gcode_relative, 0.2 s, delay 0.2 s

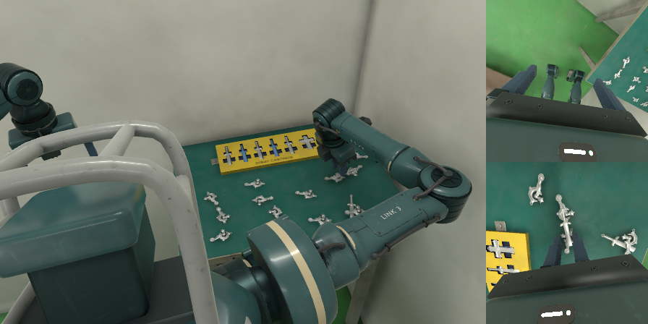R 357 -577 42, 0 -27 -96, -100 1 0, 22. L 457 57 262, 0 0 -100, 0 -100 0, 110. Base. Camera -193 -57 773, 67 -28 -69, -45 -89 -7

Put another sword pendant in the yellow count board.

T1 G91 G1 X0.1 Y0.1 Z-6.4 A-0.2 B0.5 C0.0 S21.5
